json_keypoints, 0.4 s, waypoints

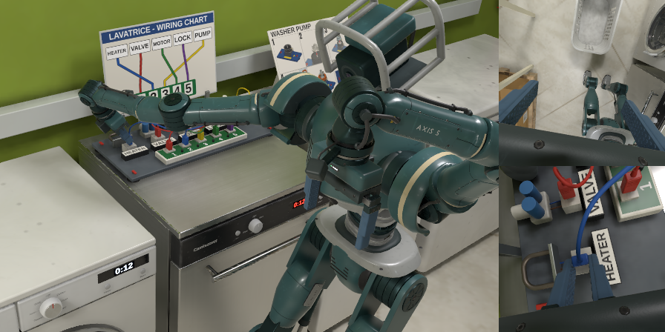R 262 -731 71, -51 -3 -86, -4 100 -1, 19. L 417 296 477, 0 0 -100, 0 -100 0, 110. Base. Camera 1057 852 1081, -54 -66 -53, -80 59 8
{"right": {"points": [323.8, -727.9, 174.2, 263.3, -750.5, 71.3, 261.6, -711.8, 71.1]}, "left": {"points": [417.3, 296.7, 596.7, 417.5, 231.5, 476.8, 417.4, 361.5, 476.5]}, "base": [0.0, 0.0, 0.000]}

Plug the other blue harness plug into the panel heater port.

{"right": {"points": [322.6, -729.1, 168.0, 262.1, -741.8, 64.7, 261.2, -721.8, 64.7]}, "left": {"points": [417.6, 294.6, 597.1, 417.8, 229.6, 477.1, 417.6, 359.6, 477.1]}, "base": [-0.2, 0.0, 0.000]}
